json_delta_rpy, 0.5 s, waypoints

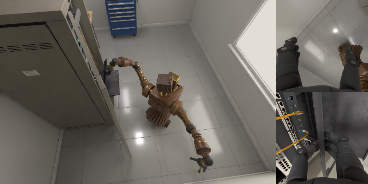R 347 -683 1132, 45 -44 -78, -55 55 -63, 0, tips 0 -7 144, 23 7 146, 0 7 146, -23 7 146. L 508 688 932, 0 0 -100, 0 -100 0, 126, tips 0 76 145, 23 -74 147, 0 -74 147, -23 -74 147. Camera 951 320 2438, -41 -34 -85, -62 79 -1

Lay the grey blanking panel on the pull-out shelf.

{"right": {"position": {"x": 16.3, "y": -16.8, "z": -131.1}, "rotation": {"roll": 18.7, "pitch": 17.6, "yaw": 3.1}, "thumb": {"thumb_x": 0.0, "thumb_y": 25.7, "thumb_z": -16.9}, "index": {"index_x": 0.0, "index_y": -17.9, "index_z": -9.0}, "middle": {"middle_x": 0.0, "middle_y": -15.9, "middle_z": -7.9}, "ring": {"ring_x": 0.0, "ring_y": -17.1, "ring_z": -8.4}}, "left": {"position": {"x": 0.0, "y": 0.1, "z": -0.2}}}
